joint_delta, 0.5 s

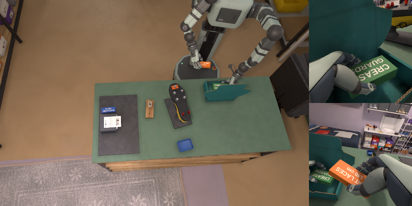R joints 145 -8 -29 125 -61 16 11, 492 -144 266, 6 64 -76, 100 -9 0, 35, tips 13 13 105, 18 60 106, 3 61 105, -10 61 102. L joints 116 5 9 105 -19 30 10, 547 58 93, 7 -58 -81, -99 -10 -1, 50, tips 14 -7 105, 17 -70 106, 4 -70 105, -10 -70 101. Torso joints 814. Base. Camera 1337 -398 1492, -39 -1 -92, -14 99 5

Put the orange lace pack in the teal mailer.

R500501500500500500500484t500509499i500495499m500496498r500499500 L376484501401484524484485t498488499i500506500m500504500r500502500 B500500500
